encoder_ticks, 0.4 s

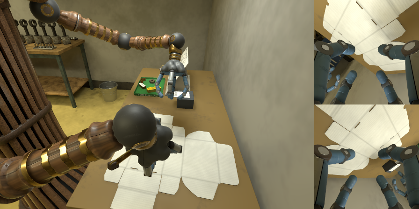R joints 45 49 -56 88 76 -98 -61, 739 -198 219, 0 57 -82, 0 82 57, 74, tips 0 -47 179, 47 0 178, 0 47 178, -47 0 178. L joints 49 62 -76 89 89 -82 -56, 740 161 218, 0 -57 -82, 0 82 -57, 74, tips 0 47 179, 47 0 179, 0 -47 179, -47 0 179. Torso joints 416. Base. Camera 831 -591 659, -18 82 -55, 98 21 -1
2559,2607,1409,3047,2914,932,1354,74,0,-47,179,47,0,178,0,47,178,-47,0,178,2605,2748,1185,3057,3065,1117,1410,74,0,47,179,47,0,179,0,-47,179,-47,0,179,416,0,0,2048

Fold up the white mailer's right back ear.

2558,2611,1411,3050,2918,929,1359,74,0,-46,179,47,0,178,0,47,178,-47,0,178,2604,2752,1189,3059,3067,1114,1414,74,0,47,179,47,0,179,0,-47,179,-46,0,179,374,0,0,2048
